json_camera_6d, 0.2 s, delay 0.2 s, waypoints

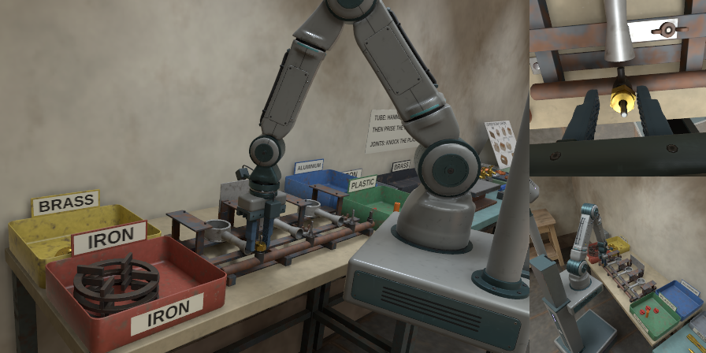R -15 155 1045, -9 96 27, 73 -12 67, 38. Base. Camera 470, 9 -96 -26
{"arm": {"position": [-0.015, 0.155, 1.045], "rotation": [-0.678, -0.259, 0.688, 0.729, -0.116, 0.675], "gripper": 0.038}, "base": [0.000, 0.000, 0.000]}

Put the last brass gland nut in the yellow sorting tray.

{"arm": {"position": [-0.010, 0.154, 1.046], "rotation": [-0.680, -0.261, 0.685, 0.727, -0.115, 0.677], "gripper": 0.038}, "base": [0.000, 0.000, 0.000]}
